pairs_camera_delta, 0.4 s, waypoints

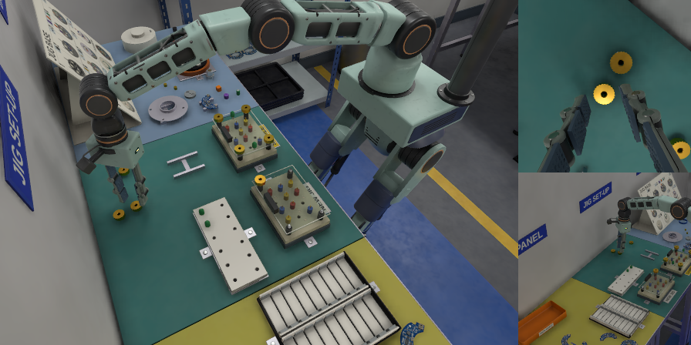R -311 56 871, -2 72 70, -98 -14 12, 39. Base. Camera 756, 0 -64 -77

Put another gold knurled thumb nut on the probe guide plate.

position x=+0 y=+18 z=+18 rotation rx=+0.0 ry=-0.1 rz=+0.2 | base forward=+0 left=+0 turn_left=+0.0
